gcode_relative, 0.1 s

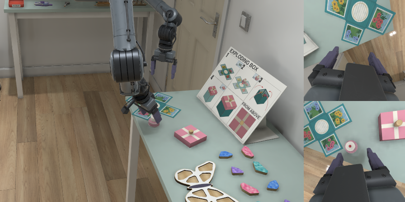R 222 -184 68, 44 23 -87, 47 -88 0, 76. L 362 106 111, -3 -10 -99, -81 59 -3, 94. Base. Camera -235 -1493 956, 28 81 -51, 96 -28 8

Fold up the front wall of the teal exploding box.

T1 G91 G1 X4.8 Y3.9 Z-12.7
